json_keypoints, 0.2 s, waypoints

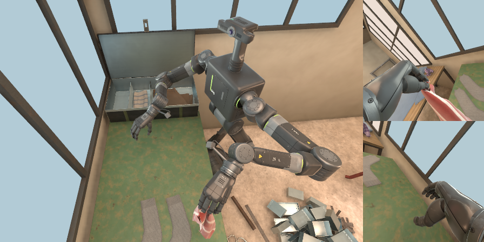R 515 -35 1033, 28 16 -95, 92 24 31, 68, tips 15 5 124, 21 88 125, 4 88 125, -13 89 122, -27 88 109. L 428 488 1236, 42 21 -88, -78 -40 -47, 0, tips 16 -40 126, 22 -54 127, 4 -53 128, -12 -47 122, -27 -49 109. Base. Camera 581 640 1933, -27 -58 -77, -91 42 0
{"right": {"points": [480.9, -53.4, 1146.9, 474.2, -45.2, 1019.5, 555.0, -24.0, 1046.9], "thumb": [14.8, 5.2, 124.2], "index": [21.1, 88.1, 125.3], "middle": [4.3, 88.3, 125.5], "ring": [-12.9, 88.5, 121.8], "little": [-26.6, 87.9, 109.1]}, "left": {"points": [377.1, 462.5, 1342.3, 419.8, 483.9, 1231.8, 435.5, 492.0, 1241.2], "thumb": [15.7, -40.1, 126.1], "index": [21.6, -54.3, 126.8], "middle": [4.3, -52.6, 127.9], "ring": [-12.2, -46.6, 121.8], "little": [-27.4, -49.0, 109.1]}, "base": [0.0, 0.0, 0.000]}

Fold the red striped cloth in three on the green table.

{"right": {"points": [480.8, -53.5, 1147.0, 473.9, -45.3, 1019.6, 554.8, -24.2, 1047.0], "thumb": [14.9, 5.8, 124.2], "index": [21.1, 88.3, 125.3], "middle": [4.4, 88.5, 125.5], "ring": [-12.8, 88.7, 121.8], "little": [-27.0, 87.7, 109.0]}, "left": {"points": [377.1, 462.6, 1342.3, 419.6, 484.0, 1231.7, 435.7, 492.3, 1241.4], "thumb": [21.0, -84.9, 101.5], "index": [18.4, -26.2, 112.6], "middle": [5.7, -35.8, 118.5], "ring": [-12.1, -46.5, 121.8], "little": [-27.5, -48.9, 109.1]}, "base": [0.1, -0.2, 0.000]}
